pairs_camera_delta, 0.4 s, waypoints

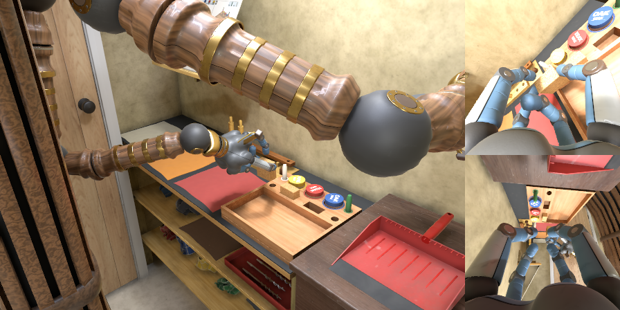R 375 -14 956, -42 49 77, -90 -31 -29, 35, tips 0 -28 179, 28 0 179, 0 27 179, -27 0 179. L 88 19 1220, 66 22 72, 64 34 -69, 55, tips 0 51 178, 32 0 179, -1 -23 184, 26 0 114. Base. Camera 1531, -5 -89 -46

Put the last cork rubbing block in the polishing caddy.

R: position x=+0 y=+0 z=+0 grip=-1 thumb thumb_x=+0 thumb_y=+0 thumb_z=-1 index index_x=+0 index_y=+0 index_z=-1 middle middle_x=+0 middle_y=-1 middle_z=+0 ring ring_x=+0 ring_y=+0 ring_z=-1 | L: position x=+122 y=+57 z=-80 rotation rx=-0.3 ry=+0.3 rz=+0.2 grip=-15 thumb thumb_x=+0 thumb_y=-9 thumb_z=-2 index index_x=+0 index_y=+0 index_z=+0 middle middle_x=+0 middle_y=+13 middle_z=-6 ring ring_x=+0 ring_y=+0 ring_z=+0 | base forward=+0 left=+0 turn_left=+0.0
